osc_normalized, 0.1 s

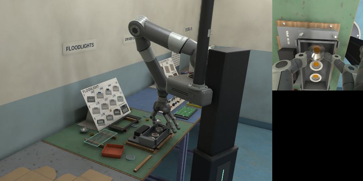R 325 21 83, 0 1 -100, -92 -40 0, 32, tips 0 -29 176, 30 114 165, 0 27 177, -30 113 166. Base. Camera -852 1114 830, 76 -57 -31, -59 -81 4

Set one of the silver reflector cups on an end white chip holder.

[0.002, -0.002, 0.004, 0.000, 0.000, 0.000, 0.49, 0.000, 0.000, 0.000, 0.000, 0.000, 0.000, 0.000, 0.000, 0.000, 0.000, 0.015, -0.014, 0.000, 0.000, 0.000]
